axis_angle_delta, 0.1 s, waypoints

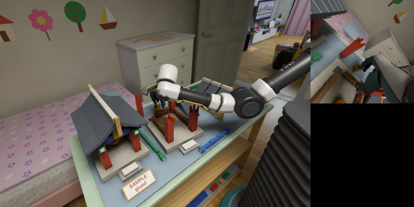R 605 -305 120, -14 -14 -98, 62 -79 2, 41, tips 14 19 124, 24 75 125, 6 75 125, -10 41 66, -21 40 58. Base. Camera 541 341 545, 11 -83 -55, -99 -8 -7

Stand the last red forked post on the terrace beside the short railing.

position: 1.4 -0.3 2.1; rotation: 0.13 -0.13 0.98 8.8; gripper: 4.1; thumb: 0.0 -0.1 0.0; index: 0.0 0.0 0.0; middle: 0.0 0.0 0.0; ring: 0.0 0.0 0.0; little: 0.0 0.0 0.1
base: -0.1 0.0 0.0
